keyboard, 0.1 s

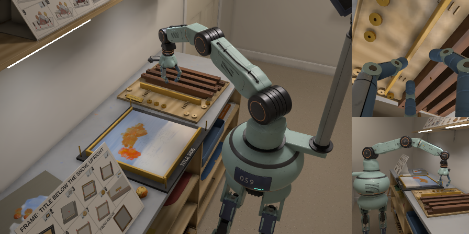R -29 997 1715, 0 100 -1, 46 1 89, 48, tips 0 -13 146, 36 20 146, -36 21 147. Base. Camera 1110, 1 59 81, 100 -1 0

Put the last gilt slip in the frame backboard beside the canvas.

> d1 f15
